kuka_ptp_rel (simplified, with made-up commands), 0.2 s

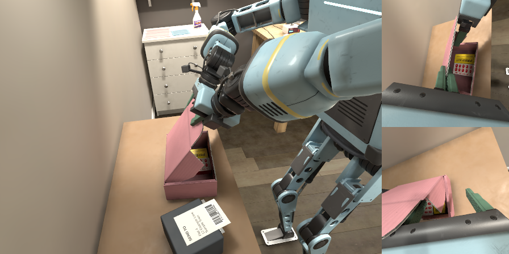R joints 77 47 -86 121 36 -73 88, 473 -172 141, 56 9 -82, -9 -98 -17, 96. L joints 119 23 -125 110 50 -24 8, 483 -14 218, 40 -58 -71, -81 14 -57, 2. Torso joints 501. Base. Camera 584 481 579, -14 -79 -60, -97 22 -6

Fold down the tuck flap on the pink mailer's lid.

R: PTP_REL {A1 -0.42, A2 0.25, A3 0.10, A4 0.06, A5 -0.53, A6 1.14, A7 0.05}
L: GRIP(0.5)
